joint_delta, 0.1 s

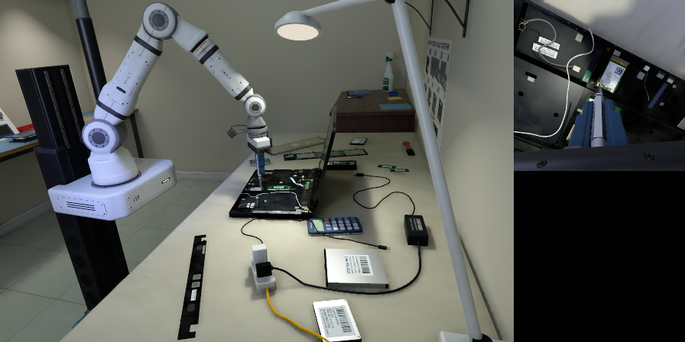R joints -26 32 111 0 36 165, 508 217 94, 1 0 -100, -66 75 0, 11. Torso joints 454. Base. Camera 962 -798 505, -39 85 -35, 92 39 -9

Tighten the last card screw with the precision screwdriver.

R497498501502500267489 B500500500
